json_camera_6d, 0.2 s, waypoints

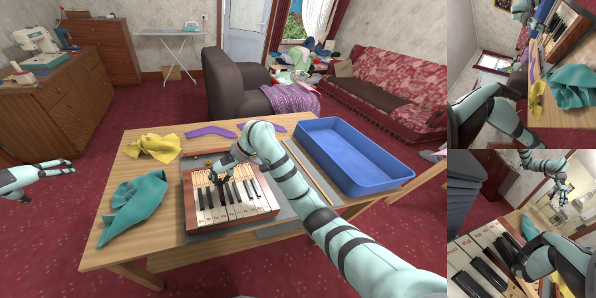R -10 110 525, -8 75 66, -97 10 -24, 7, tips 12 29 103, 17 49 105, 5 48 105. L -409 81 377, -23 31 92, -65 66 -38, 81, tips 13 10 103, 18 -89 104, 3 -90 105. Base. Head -12 33. Camera 547, 4 -73 -69
{"right": {"position": [-0.010, 0.110, 0.525], "rotation": [0.245, 0.659, -0.711, -0.966, 0.102, -0.238], "gripper": 0.007, "thumb": [0.012, 0.029, 0.103], "index": [0.017, 0.049, 0.105], "middle": [0.005, 0.048, 0.105]}, "left": {"position": [-0.409, 0.081, 0.377], "rotation": [0.723, 0.689, -0.050, -0.651, 0.655, -0.383], "gripper": 0.081, "thumb": [0.013, 0.010, 0.103], "index": [0.018, -0.089, 0.104], "middle": [0.003, -0.090, 0.105]}, "base": [0.000, 0.000, 0.000], "head": [-0.209, 0.584]}

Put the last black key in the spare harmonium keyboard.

{"right": {"position": [-0.009, 0.110, 0.525], "rotation": [0.253, 0.661, -0.706, -0.963, 0.106, -0.246], "gripper": 0.000, "thumb": [0.012, 0.036, 0.101], "index": [0.017, 0.044, 0.103], "middle": [0.004, 0.044, 0.104]}, "left": {"position": [-0.410, 0.082, 0.377], "rotation": [0.722, 0.690, -0.050, -0.651, 0.655, -0.384], "gripper": 0.081, "thumb": [0.013, 0.010, 0.103], "index": [0.018, -0.089, 0.104], "middle": [0.003, -0.089, 0.105]}, "base": [0.000, 0.000, 0.000], "head": [-0.207, 0.584]}
